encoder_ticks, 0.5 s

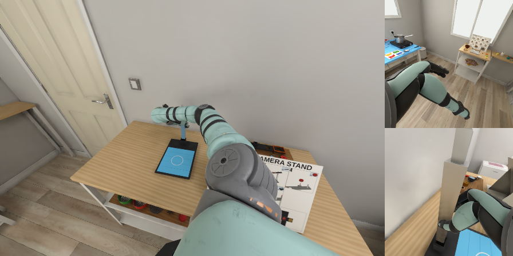R joints 53 67 -66 60 98 -129 -135, 425 -636 178, 18 -56 -81, -95 -31 0, 20, tips 11 22 104, 17 54 106, 3 55 105. L joints 10 138 15 122 -103 63 -59, 434 301 552, 64 -40 -65, -43 -89 13, 81, tips 13 10 103, 18 -89 104, 3 -89 105. Torso joints 380. Base. Head -60 37. Camera 46 -77 675, 39 -69 -61, -87 -50 2
2652,2814,1300,2730,3161,575,515,20,11,22,104,17,54,106,3,55,105,2167,3621,2214,3434,875,2768,1376,81,13,10,103,18,-89,104,3,-89,105,380,0,0,2048,1364,2469

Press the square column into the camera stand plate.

2655,2800,1300,2706,3163,581,510,5,13,41,98,17,41,101,4,47,102,2168,3620,2213,3435,874,2768,1376,81,13,10,103,18,-89,104,3,-89,105,380,0,0,2048,1365,2469
